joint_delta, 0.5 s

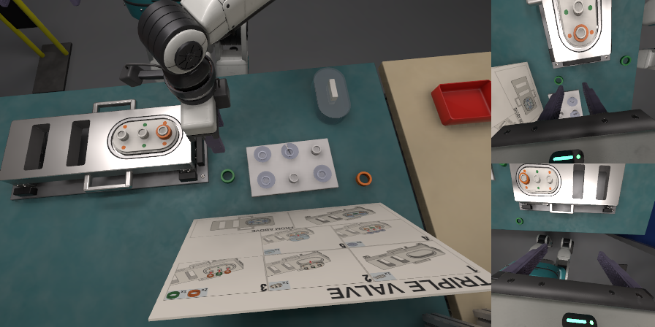R joints 145 47 -105 119 -45 96 -110, 300 -179 1119, 0 0 -100, 0 -100 0, 128. L joints 115 25 -112 82 -68 86 -32, 515 151 978, 0 6 -100, -99 -11 0, 47. Torso joints 325. Base. Camera 751 232 1476, -33 -4 -94, -3 100 -4

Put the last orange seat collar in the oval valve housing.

R500500500500500500500500 L478641482485451500356500 B500500500
